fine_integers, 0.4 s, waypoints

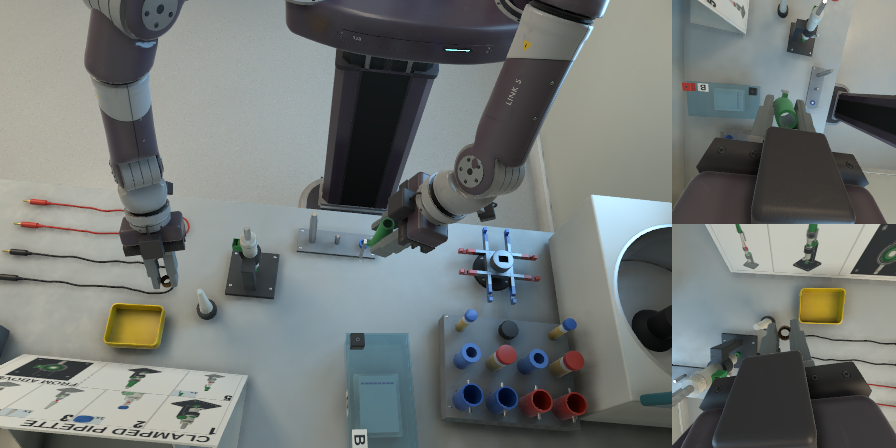R 487 -390 934, 44 10 -89, 23 -97 0, 19. L 460 -33 1107, -1 -43 -90, -100 1 0, 29. Base. Camera 830 -137 1809, -48 4 -88, -6 99 8
48713,-38987,93386,-29877,-3438,-7047,1858,46007,-3343,110678,19604,-19889,4424,2905,0,0,0

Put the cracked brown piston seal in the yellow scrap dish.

53588,-46356,86659,-30374,161,-7975,8,46020,-3354,110666,19599,-19887,4405,0,2,5,-3
